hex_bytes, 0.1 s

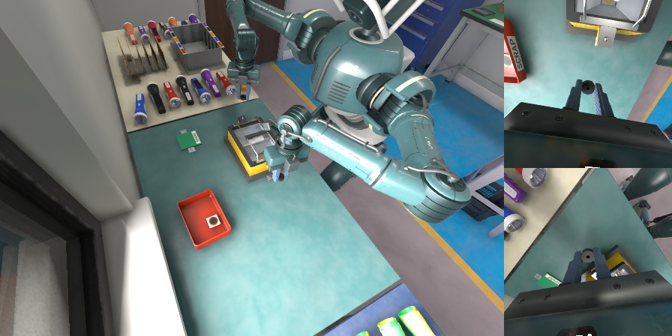R -3 571 768, 0 100 1, 100 0 -9, 22. L 114 572 401, 0 100 0, 94 0 35, 22. Base. Camera 690, 4 80 60, 100 -5 0

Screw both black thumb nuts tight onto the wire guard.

6FC81A7D07FF8097C4FF78F982F7D47F28017E2FFE800800800
